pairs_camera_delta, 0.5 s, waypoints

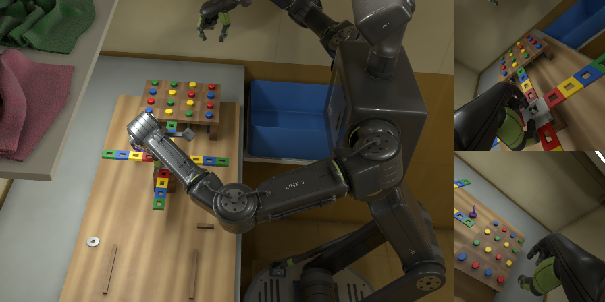R -42 -335 1670, -6 74 67, -100 -6 -2, 21, tips 15 21 125, 15 72 125, 6 43 74, -10 40 66, -21 39 59. L -177 23 1516, -4 74 68, -5 67 -74, 13, tips 17 -27 107, 17 -65 108, 6 -45 63, -10 -43 56, -22 -42 51. Base. Camera 1161, 6 -74 -67

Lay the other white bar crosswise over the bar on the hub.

R: thumb thumb_x=+0 thumb_y=+0 thumb_z=-1 index index_x=+0 index_y=+0 index_z=+0 middle middle_x=+0 middle_y=+0 middle_z=+1 ring ring_x=+0 ring_y=-1 ring_z=+0 little little_x=+0 little_y=+0 little_z=+0 | L: position x=+0 y=+6 z=+5 grip=-13 thumb thumb_x=-2 thumb_y=-9 thumb_z=-5 index index_x=+2 index_y=+11 index_z=-6 middle middle_x=+0 middle_y=+0 middle_z=+1 ring ring_x=+0 ring_y=+1 ring_z=+0 little little_x=+1 little_y=+1 little_z=+1 | base forward=+0 left=+0 turn_left=+0.0
